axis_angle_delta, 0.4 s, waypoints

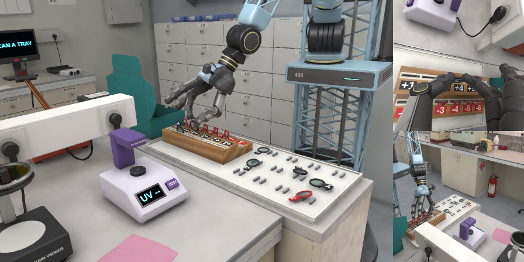R 726 -154 131, 52 -31 -79, -6 -94 33, 13, tips 0 -19 176, 30 99 175, 0 17 177, -30 94 176. Camera 1427 468 430, -70 -62 -35, -65 76 -5

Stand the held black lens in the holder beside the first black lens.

position: -0.9 -2.3 0.0; rotation: 0.18 -0.98 -0.07 14.4; gripper: 0.0; thumb: 0.0 0.7 -0.3; index: 0.0 0.0 0.0; middle: 0.0 -1.0 -0.4; ring: 0.0 0.0 0.0
